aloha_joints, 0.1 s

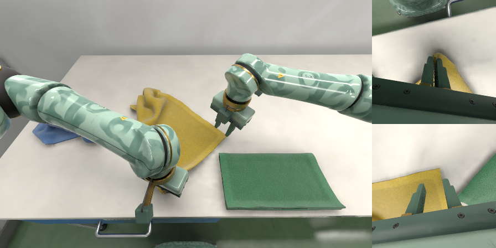R joints 91 35 -87 107 -134 104 85, 489 -124 854, 4 5 -100, -72 -69 -6, 34. L joints 97 21 -103 133 106 -99 119, 307 53 836, 0 -1 -100, 42 91 -1, 4. Torso joints 244. Base. Head 0 52. Camera 182 0 1270, 62 0 -79, 0 -100 0
[1.694, 0.366, -1.801, 2.323, 1.854, -1.721, 2.077, 0.04, 1.586, 0.615, -1.519, 1.867, -2.332, 1.811, 1.483, 0.31, 0.244, 0.000, 0.000, 0.000, -0.001, 0.908]

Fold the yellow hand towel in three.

[1.694, 0.366, -1.800, 2.323, 1.854, -1.720, 2.075, 0.00, 1.578, 0.619, -1.520, 1.870, -2.338, 1.804, 1.488, 0.31, 0.244, 0.000, 0.000, 0.000, -0.003, 0.908]
